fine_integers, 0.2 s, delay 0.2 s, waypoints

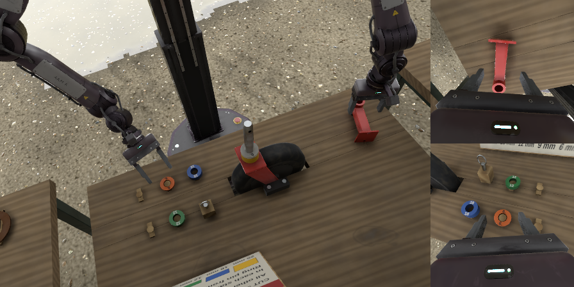R 354 -256 785, 70 21 -68, 28 -96 0, 70. L 457 437 815, 0 0 -100, -39 -92 0, 80. Base. Camera 858 -140 1614, -53 10 -84, 38 92 -13
35412,-25551,78464,-27513,-3935,-11911,6979,45743,43681,81527,-30771,6241,36,8000,0,0,0

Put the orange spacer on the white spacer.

35701,-25383,78086,-27509,-3865,-11933,6979,45716,43715,81500,-30806,6106,3,8000,0,-4,-1
